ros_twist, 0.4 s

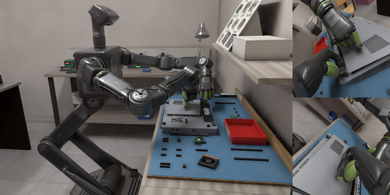R 478 -58 56, 0 -1 -100, -2 100 -1, 18, tips 18 25 108, 17 70 108, 6 45 63, -10 43 56, -22 42 51. L 569 6 59, 1 -1 -100, -1 100 -1, 2, tips 15 -40 123, 23 -55 125, 6 -58 125, -10 -40 66, -21 -39 60. Base. Camera 475 -1228 485, -16 94 -31, 99 16 -3

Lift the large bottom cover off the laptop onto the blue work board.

right_twist: {linear: {x: -0.044, y: -0.038, z: 0.050}, angular: {x: 0.00, y: 0.00, z: 0.00}}
right_gripper: {position: 0.003}
right_thumb: {thumb_x: -0.007, thumb_y: -0.024, thumb_z: 0.013}
right_index: {index_x: -0.006, index_y: 0.022, index_z: 0.021}
right_middle: {middle_x: 0.000, middle_y: 0.000, middle_z: 0.000}
right_ring: {ring_x: 0.000, ring_y: 0.000, ring_z: 0.000}
right_little: {little_x: 0.000, little_y: 0.000, little_z: 0.000}
left_twist: {linear: {x: 0.002, y: 0.000, z: 0.018}, angular: {x: 0.00, y: 0.00, z: 0.00}}
left_gripper: {position: 0.023}
left_thumb: {thumb_x: 0.000, thumb_y: 0.006, thumb_z: 0.001}
left_index: {index_x: 0.001, index_y: -0.002, index_z: 0.001}
left_middle: {middle_x: 0.002, middle_y: -0.001, middle_z: 0.001}
left_ring: {ring_x: 0.000, ring_y: 0.000, ring_z: 0.000}
left_little: {little_x: 0.000, little_y: 0.000, little_z: 0.000}
cmd_vel: {linear: {x: 0.000, y: 0.000}, angular: {z: 0.000}}
